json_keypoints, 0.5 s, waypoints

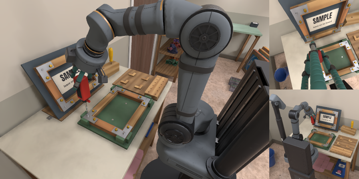R 526 157 235, 55 -5 -84, 33 -90 27, 49. Base. Camera 124 487 582, 32 -72 -62, -89 -46 7
{"arm": {"points": [460.7, 162.9, 335.3, 514.8, 188.2, 225.7, 537.9, 125.6, 244.5]}, "base": [0.0, 0.0, 0.000]}

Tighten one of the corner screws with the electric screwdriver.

{"arm": {"points": [459.7, 163.3, 328.1, 515.5, 184.3, 219.7, 535.4, 130.3, 235.9]}}
